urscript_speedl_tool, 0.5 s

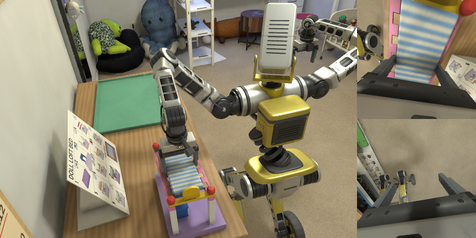R 597 693 1362, 0 100 0, 97 0 24, 110. L -49 707 681, 0 100 0, -97 0 -23, 99. Base. Camera 913, -5 60 80, 100 8 0

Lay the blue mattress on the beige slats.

speedl(in_tool([0.000, 0.000, 0.000, 0.00, 0.00, 0.00]), a=5) # right
rq_move(0) # right
speedl(in_tool([-0.001, -0.003, 0.023, -0.02, -0.01, -0.01]), a=5) # left
rq_move(48) # left
set_base([0.000, 0.000, 0.000])
